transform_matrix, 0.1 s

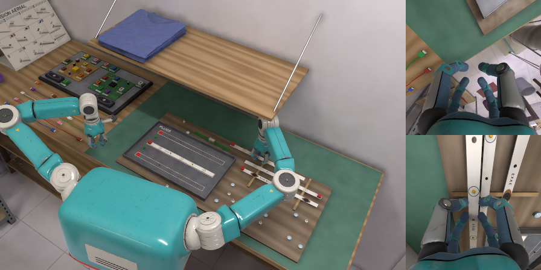R 571 -339 880, 0 0 -100, -55 84 0, 27, tips 0 -20 123, 21 0 123, 0 21 123, -20 0 123. L 335 334 944, -1 0 -100, 0 -100 0, 29, tips 0 21 123, 21 0 123, 0 -21 123, -21 0 123. Base. Camera -541 -446 2116, 66 23 -71, 35 -94 3
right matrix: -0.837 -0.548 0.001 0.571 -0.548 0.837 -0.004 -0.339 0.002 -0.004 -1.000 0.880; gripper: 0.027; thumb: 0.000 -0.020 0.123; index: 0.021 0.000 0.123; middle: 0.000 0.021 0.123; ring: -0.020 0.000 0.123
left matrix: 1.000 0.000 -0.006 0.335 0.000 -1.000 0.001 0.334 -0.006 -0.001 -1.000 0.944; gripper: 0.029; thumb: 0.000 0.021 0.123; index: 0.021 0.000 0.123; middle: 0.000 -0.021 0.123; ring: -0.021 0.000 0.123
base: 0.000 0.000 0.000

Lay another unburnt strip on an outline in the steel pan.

right matrix: -0.837 -0.547 0.000 0.572 -0.547 0.837 -0.002 -0.287 0.001 -0.002 -1.000 0.881; gripper: 0.012; thumb: 0.000 -0.018 0.123; index: 0.019 0.000 0.122; middle: 0.000 0.018 0.122; ring: -0.018 0.000 0.123
left matrix: 1.000 0.000 -0.006 0.335 0.000 -1.000 0.000 0.334 -0.006 0.000 -1.000 0.945; gripper: 0.028
